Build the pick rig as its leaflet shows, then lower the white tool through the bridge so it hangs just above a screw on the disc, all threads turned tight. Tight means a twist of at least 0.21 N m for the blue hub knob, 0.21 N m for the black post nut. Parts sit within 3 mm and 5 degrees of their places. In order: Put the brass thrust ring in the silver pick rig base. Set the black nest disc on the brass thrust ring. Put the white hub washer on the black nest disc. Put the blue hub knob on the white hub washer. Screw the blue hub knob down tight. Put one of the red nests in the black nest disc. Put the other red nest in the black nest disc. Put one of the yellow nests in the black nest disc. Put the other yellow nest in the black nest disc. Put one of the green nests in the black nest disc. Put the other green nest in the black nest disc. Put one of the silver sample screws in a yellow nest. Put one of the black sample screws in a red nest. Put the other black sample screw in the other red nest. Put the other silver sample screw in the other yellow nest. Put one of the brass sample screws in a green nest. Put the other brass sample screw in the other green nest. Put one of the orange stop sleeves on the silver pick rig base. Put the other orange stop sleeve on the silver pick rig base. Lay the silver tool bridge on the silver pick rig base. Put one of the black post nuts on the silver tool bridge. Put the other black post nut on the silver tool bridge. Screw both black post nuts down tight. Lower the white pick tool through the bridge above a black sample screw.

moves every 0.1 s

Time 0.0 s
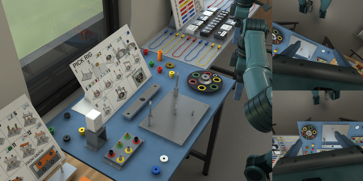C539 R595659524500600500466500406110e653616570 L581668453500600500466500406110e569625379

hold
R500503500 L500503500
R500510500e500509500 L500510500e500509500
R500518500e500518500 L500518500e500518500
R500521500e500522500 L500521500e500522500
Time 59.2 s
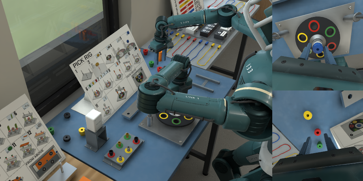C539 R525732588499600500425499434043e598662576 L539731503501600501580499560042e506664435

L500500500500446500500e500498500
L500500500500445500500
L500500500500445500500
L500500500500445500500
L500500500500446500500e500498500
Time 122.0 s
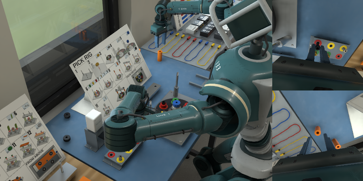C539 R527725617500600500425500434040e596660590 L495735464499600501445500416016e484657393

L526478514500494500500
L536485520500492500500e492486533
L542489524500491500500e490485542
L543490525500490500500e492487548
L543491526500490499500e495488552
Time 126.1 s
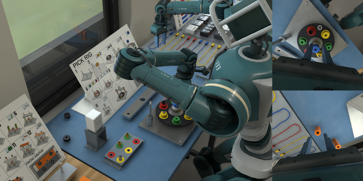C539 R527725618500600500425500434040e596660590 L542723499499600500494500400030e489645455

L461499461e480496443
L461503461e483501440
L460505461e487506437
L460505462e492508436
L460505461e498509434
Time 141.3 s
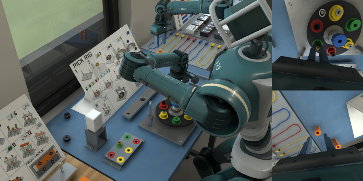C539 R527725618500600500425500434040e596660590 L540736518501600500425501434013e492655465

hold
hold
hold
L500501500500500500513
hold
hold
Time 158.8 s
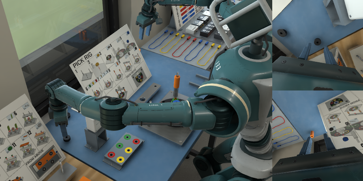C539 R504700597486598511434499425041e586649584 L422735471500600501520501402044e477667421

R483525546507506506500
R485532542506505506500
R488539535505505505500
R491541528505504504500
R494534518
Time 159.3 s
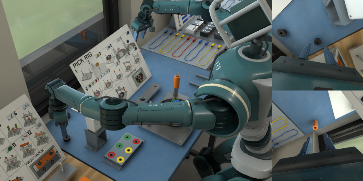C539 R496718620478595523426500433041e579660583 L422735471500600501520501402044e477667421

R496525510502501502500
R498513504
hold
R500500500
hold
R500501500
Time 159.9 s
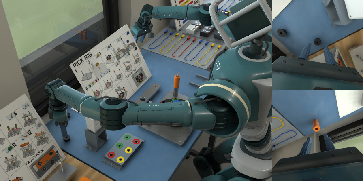C539 R496724623477594525426499433041e578664582 L422735471500600501520501402044e478667421

R500506500
R500513500
R500519500
R500523500
R500523500
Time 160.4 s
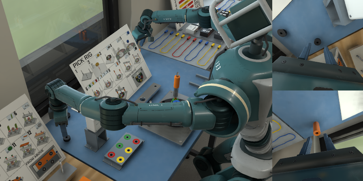C539 R496732623477594525426499433041e577667582 L422735471500600501520501402044e477667421

R500521500
R500517500
R500511500
R500506500
hold
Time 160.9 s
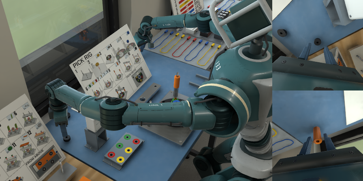C539 R496739623477594525425499433041e576672581 L422735471500600501520501402044e477667421

hold
R500499500500500500471
hold
hold
hold
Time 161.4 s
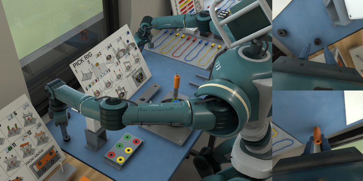C539 R496739623477594525426499433024e576672581 L422735471500600501520501402044e478667421

hold
hold
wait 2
R502492498
R505483496500499500500
R513475487500498500500e522475514 Le499500500
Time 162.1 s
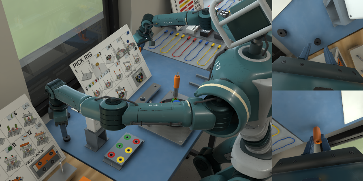C539 R497735621477594525426499433024e578669582 L422735471500600501520501402044e477667421

R521472476500497500500
R525471467500496500500
R523471462499495499500
R518471458499495499500
R514471456499495499500
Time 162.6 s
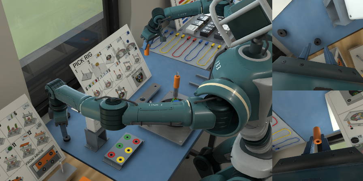C539 R508719602475594523432500427024e595655589 L422735471500600501520501402044e478667421

R512473454499495499500
R510475453500495499500
R508481450500495500500
R505487448500494500500e497487495
R504491446499494500500e492486493
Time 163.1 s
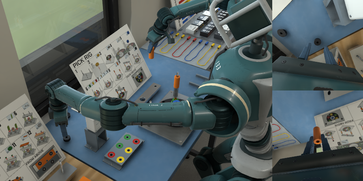C539 R512709576473594521439500420024e598647589 L422735471500600501520501402044e477667421

R503491446499494499500e488487492
R502490446500494499500
R501491447500494500500
R500491447499494500500
R499491446499494500500
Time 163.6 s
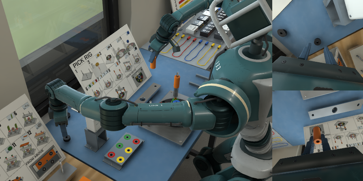C539 R513704547471594517448500414024e589641583 L422735471500600501520501402044e477667421

R498490446500494500500
R498490446500494500500
R497490447500495500500e473486475
R497491447500495500500e473487473
R496491446500494500500e473489470
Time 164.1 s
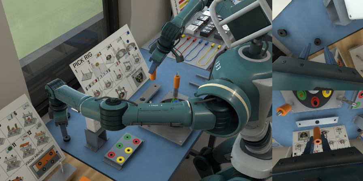C539 R511699518470594515457501410024e574635571 L422735471500600501520501402044e478667421

R496490447499494500500e474491468
R495490448499494500500e476492467
R495491448500494500500
R495495453500495500500
R496500461499496501500
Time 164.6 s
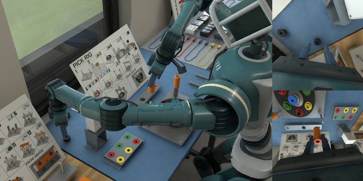C539 R508695492469594512466501406024e561631553 L422735471500600501520501402044e477667421

R497508474499497501500
R498514486
R499511495500499500500
hold
L500500500
hold
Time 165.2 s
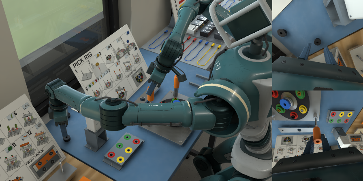C539 R508699486468594511469500405024e557633547 L422735471500600501520501402044e477667421

R500500500
R500504500
R500508500
R500510499
R500512499
R500515500
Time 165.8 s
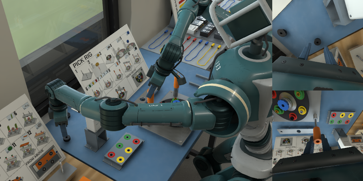C539 R508703486468594511469500405024e556635547 L422735471500600501520501402044e478667421

R500518501
R500522500
R500526500
R501527500
R501526500
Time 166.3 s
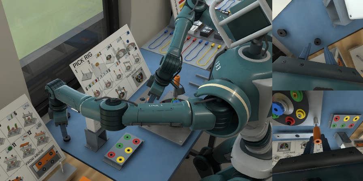C539 R508714486468594511469500405024e553640546 L422735471500600501520501402044e478667421

R500521500
R500515500
R500507500
hold
hold
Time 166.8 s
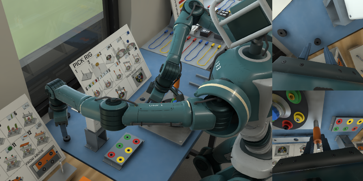C539 R508722486468594511469500405024e551644546 L422735471500600501520501402044e478667421

R500501500500500500514
hold
hold
hold
R500497500
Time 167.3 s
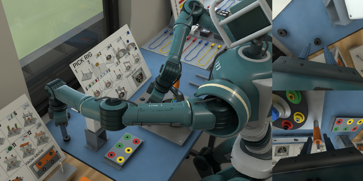C539 R508722486468594511469500405038e551644546 L422735471500600501520501402044e478667421

R500493500e502493499
R500488500
R500484500
R497479502500505499500
R491474506499513498500
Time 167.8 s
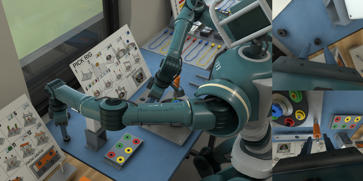C539 R507715487468594512466500406038e553640546 L422735471500600501520501402044e478667421

R487477511498522496521
R484487519497530495500
R486502524496534495500
R490514528496536495500
R494521530495536495500
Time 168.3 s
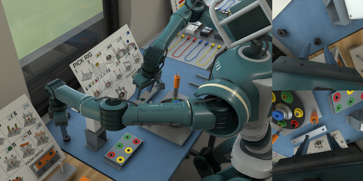C539 R501712497485597518422500437059e552641546 L422735471500600501520501402044e478667421

R497524530494536497500
R499524529494536498500
R500524529494536498500e505512517
R501524529493535499500
R501524529493536500500
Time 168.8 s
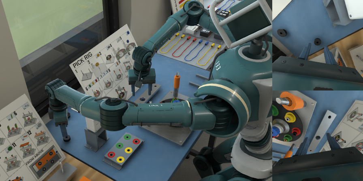C539 R500725513500599511400500499059e554649555 L422735471500600501520501402044e477667421

R502523528494535501500
R502523528494534502500
R502522523495528502500
R501520516497520502500
R501514508499511501500
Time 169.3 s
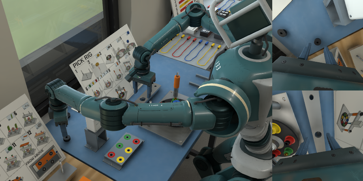C539 R501735525501600501413501550059e559656565 L422735471500600501520501402044e478667421

R500506503
hold
hold
hold
R501505499
R501511499
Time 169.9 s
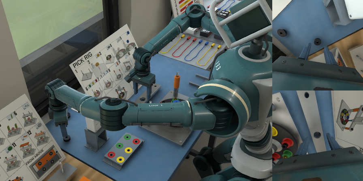C539 R501739526500600500416500555059e559657565 L422735471500600501520501402044e478667421

R501516499
R501517500500500501500
R501515500
R500510500
R499505500
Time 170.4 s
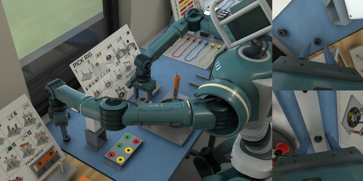C539 R501746526500600500416500555059e558661565 L422735471500600501520501402044e478667421

hold
hold
R500500500499500500471
hold
hold
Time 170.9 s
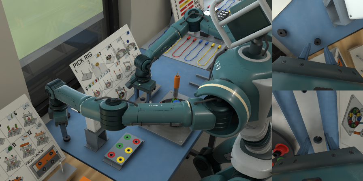C539 R501747526500600499416500555048e559662565 L422735471500600501520501402044e478667421

hold
hold
hold
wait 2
R500493500
R502485499
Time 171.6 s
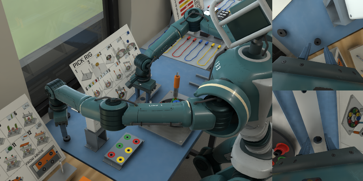C539 R501745526500600499416500555044e559661565 L422735471500600501520501402044e478667421

R506471495e505480503
R512459492e509472505
R518453489e512469506
R521452487e513469505
R521453486e513470503
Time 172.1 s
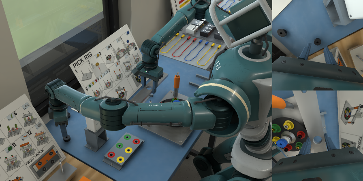C539 R510724521499600499416500555044e564648567 L422735471500600501520501402044e477667421

R521453486e514470501
R521456486
R521462486
R522476486
R522492486
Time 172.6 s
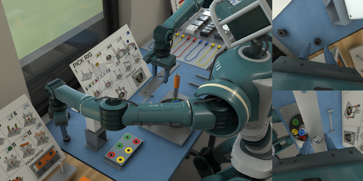C539 R521706513500600500416500555044e570635568 L422735471500600501520501402044e478667421

R517506489
R510512493
R504510497
hold
hold
hold
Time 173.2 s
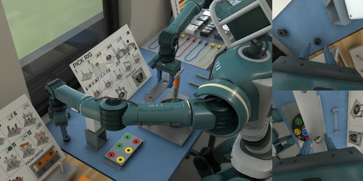C539 R525710510500600499416500555044e570636568 L422735471500600501520501402044e477667421

R500502500 L500508500
R500506500 L500516500
R501508500 L500523501
R501508500 L501525501
R500509499 L501521500
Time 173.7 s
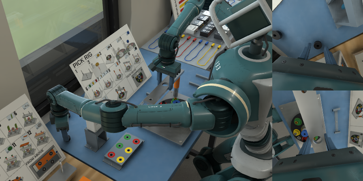C539 R525713511500600499416500555044e569637568 L422744471500600501520501402044e478672422

R500511499 L500515499500501500471
R500510500 L500508500
R500508500
R500504500
hold
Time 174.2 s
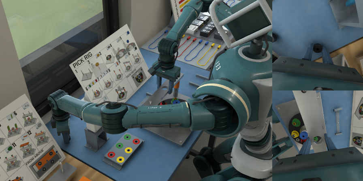C539 R525718510500600499416500555044e568640568 L422748471500600501519501402028e478674423

hold
R500501500500500500512
hold
hold
hold
R500496500 L500495500e501493498
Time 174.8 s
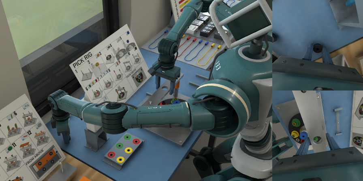C539 R525718510500600499416500555056e568640568 L422748471500600501519501402028e478674423

R500487500 L501486500
R503478503 L504474501500499500500
R507472509e516485507 L510462502500497500500
R514477518e524487514 L514453503500495500500
R522488529e531494521 L516449503500495499500
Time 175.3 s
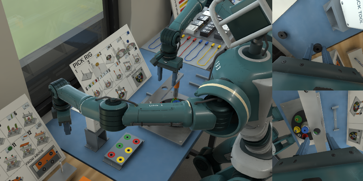C539 R528708514499600499416500555056e575634571 L426732472499600501523501403028e478664417

R527499537 L517449504500494499500
R530504541 L518449504500493499500
R531505541500496500500 L523455505500492500500
R532506542500490500500 L532463507500489500500
R532507542501482499500e550514521 L542474509500486499500
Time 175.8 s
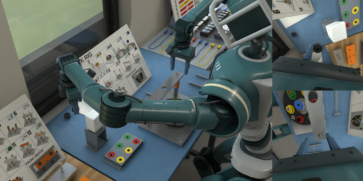C539 R544709535499600499413500549056e599639586 L438708474499600501537501407028e480653410

R531509542501477499500e551517517 L548484510500483499500
R531510542501474500500e553521514 L551492510500482499500e506488489
R531511542500473500500e554524510 L553497511500482499500e505490492
R531511541501474499500e553523505 L553499512500482499500
R530512540501475499500e550523500 L553501512500481499500
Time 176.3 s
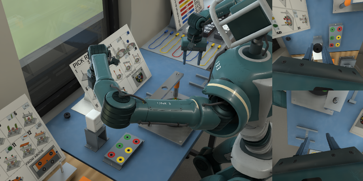C539 R561714558499600499400499505056e628650592 L465703479499600501565501424028e482647404

R525510533501478499500 L553500512500481499500
R518508524501484500500 L554500512500481499500
R510505514501490500500 L553500511500481500500
R504502507 L553500511500481500500
L549501511501483499500
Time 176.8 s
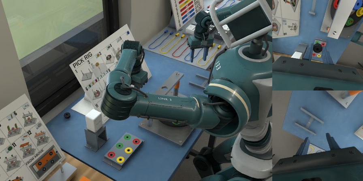C539 R570718569499600500402499479056e642658590 L494703484499600500587501451028e483642409

L544503510500484499500e501488518
L534507508500488499500e501491518
L520513505500493499500e499498512
L509513502
L503507500500499500500
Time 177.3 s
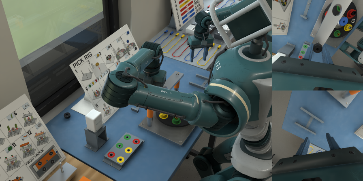C539 R569718569500600501402500480056e642657590 L509707487500600500594500467028e483640417

hold
hold
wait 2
L500502500
L500505499
L500507499500499500500
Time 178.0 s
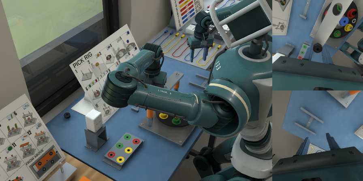C539 R570718569500600501402500480056e642657590 L509709487500600500594500467028e482640417

L500506500
L500506500
L500506500
hold
hold
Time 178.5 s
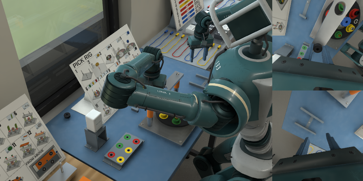C539 R570718569500600501402500480056e642657590 L509712487500600500595500468028e482641417

hold
L500501499500500500513
hold
hold
hold
L500495501
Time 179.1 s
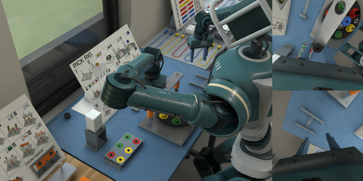C539 R569718569500600501402500480056e642657590 L509712486500600500595500468041e482642417

L500488501
L496480499499496500503
L489474496498488500500
L481476493497478501500
L474487491496470501500
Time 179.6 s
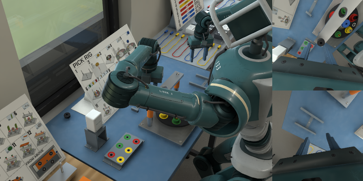C539 R570718569500600501402500480056e642657590 L505702485500600498599500485044e484638414

L470497490495466500500e503496492
L469501490495465499500
L469503492495465499500
L469504493495465498500
L469504495495464498500
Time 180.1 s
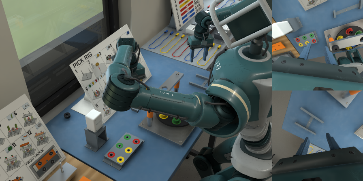C539 R570718569499600501402500480056e642657590 L488702481506599490587499548044e484638411

L470504496496465498500e499501502
L470503498497465497500
L469503500497465496500
L469504501497465496500
L469503503498465496500
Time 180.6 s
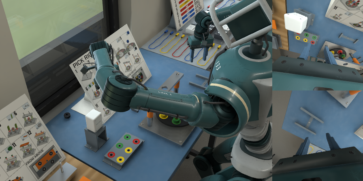C539 R569718569500600501402500480056e642657590 L472703481519598492539500592044e483640413

L469503505499465496500
L469504506500465495500
L469503508500465495500
L469503509501465496500e497505511
L469505511502465496500
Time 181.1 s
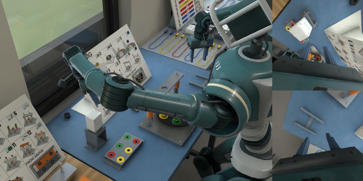C539 R569718569500600501402500480056e642657590 L457705484529595506480500598044e481645418

L469509513502465496500
L468516514503465496500
L468522515504465497500
L468525516504464497500
L468525517504464498500
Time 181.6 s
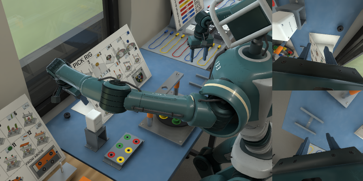C539 R569718569500600501402500480056e642657590 L440712492525592530424500565044e479653424

L468526518505465498500
L468526519505465499500
L469525520505465500500
L470524519505466501500
L475523516505472501500
